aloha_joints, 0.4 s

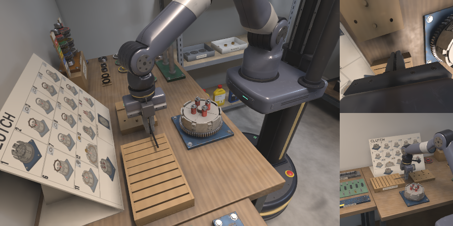R joints -18 51 66 0 63 108, 584 176 932, 1 0 -100, -100 -1 -1, 4. Torso joints 525. Base. Camera 635 631 1344, -20 -75 -63, -95 31 -8
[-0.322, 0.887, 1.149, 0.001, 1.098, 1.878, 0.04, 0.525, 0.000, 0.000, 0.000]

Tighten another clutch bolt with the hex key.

[-0.336, 0.783, 1.208, 0.003, 1.144, 1.345, 0.00, 0.525, 0.000, 0.000, 0.000]
